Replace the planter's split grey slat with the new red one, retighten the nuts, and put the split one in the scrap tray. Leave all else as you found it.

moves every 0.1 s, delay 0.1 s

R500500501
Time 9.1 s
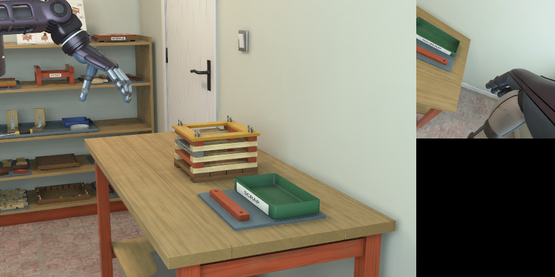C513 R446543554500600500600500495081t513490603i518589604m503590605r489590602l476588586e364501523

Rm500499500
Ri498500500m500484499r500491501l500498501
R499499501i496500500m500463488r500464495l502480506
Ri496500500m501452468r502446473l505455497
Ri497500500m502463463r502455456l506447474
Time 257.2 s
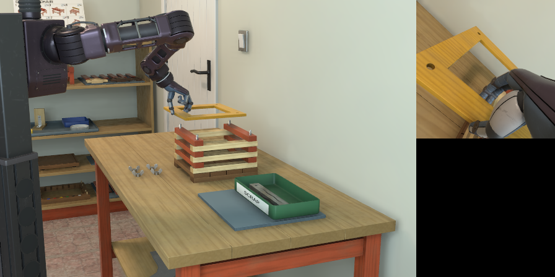C513 R479585742502600501593498536033t512515604i520561606m506561605r491535547l482535543e480510681

R510499443500502498500
R511499443500502499500
R511499442500502498500
R511500445500502498500
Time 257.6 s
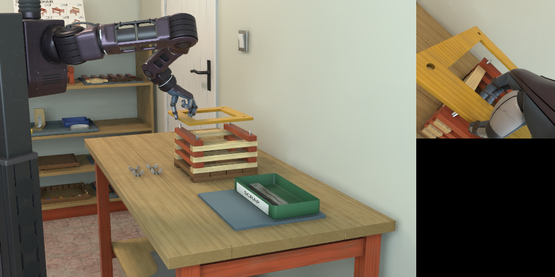C513 R483585720504600501594496534033t512515604i520561606m506561605r491535547l482535543e484512659

R508506458
R504511474500501499500e495517469
R501509489
R500504497
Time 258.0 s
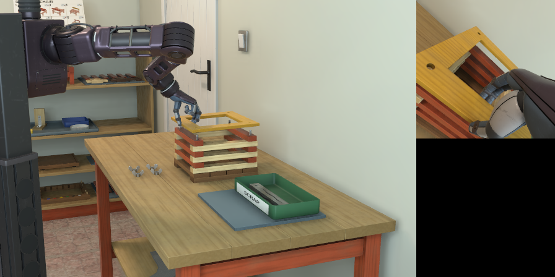C513 R486588705505600501594495532033t512515604i520561606m506561605r491535547l482535543e482517639

hold
hold
hold
R499501501500501499500
R499504501
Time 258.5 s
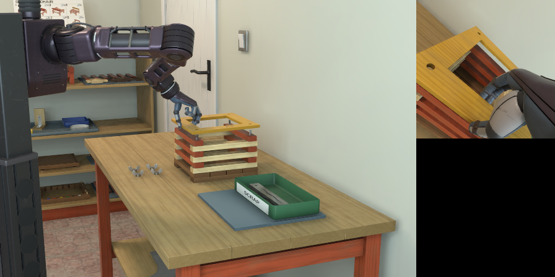C513 R486589705505600501594495532033t512515604i520561606m506561605r491535547l482535543e482518638

R499506501
R499506501
R499505501500500499500
R498505500
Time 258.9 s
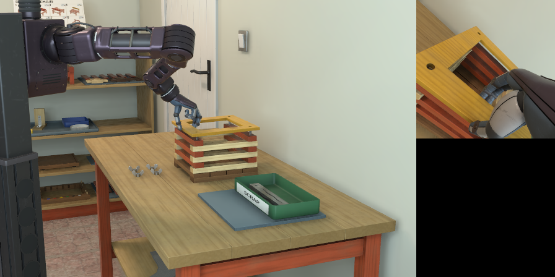C513 R486591705506600501595494532033t512515604i520561606m506561605r491535547l482535543e482519639

R499503500
R499501500
hold
hold
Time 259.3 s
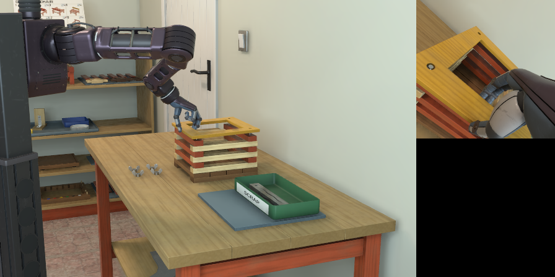C513 R486592705506600501595494531033t512515604i520561606m506561605r491535547l482535543e482519640

R499501501t506541482m498479491r500501499l500501499
R499503501499500500500
R499504500499500501500
R499504500t505532489i499482495m500484494
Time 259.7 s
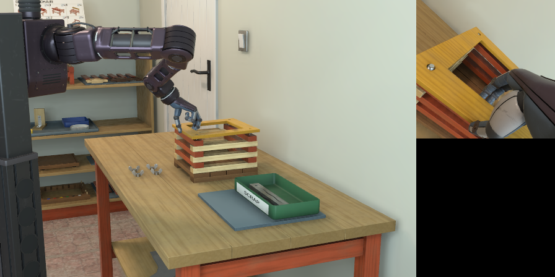C513 R486593705505600500595495532033t512515604i520561606m504561605r491536547l482536542e482520641

R499503500t502512498i500494499m500494499
R499501500500500500500t500499500i500501500m501501500
Rt500497500i499503500m500503500
Rt500495500i499505500m500505500
